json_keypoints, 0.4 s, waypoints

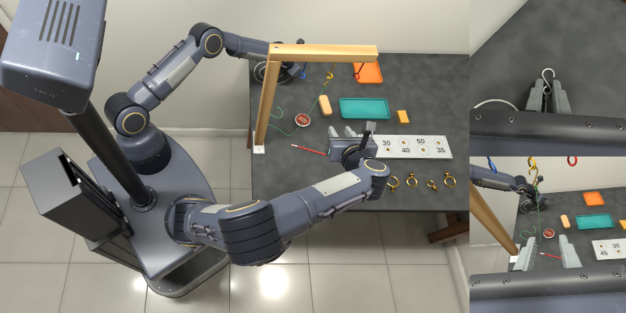R 513 -231 356, 48 70 -53, 83 -56 1, 34. L 786 179 26, 61 -4 -79, -5 -100 1, 13. Base. Camera 13 -424 1103, 26 35 -90, 82 -56 2
{"right": {"points": [455.8, -315.3, 419.4, 490.7, -216.2, 355.4, 535.8, -246.7, 355.8]}, "left": {"points": [712.4, 183.5, 120.6, 785.0, 162.1, 26.0, 786.5, 195.5, 25.5]}, "base": [0.0, 0.0, 0.000]}

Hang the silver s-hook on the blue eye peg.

{"right": {"points": [454.8, -315.1, 419.9, 489.8, -215.9, 356.0, 534.9, -246.5, 356.4]}, "left": {"points": [636.0, 185.5, 216.0, 699.5, 120.1, 137.3, 705.2, 137.8, 129.8]}, "base": [-0.1, -0.1, -0.001]}
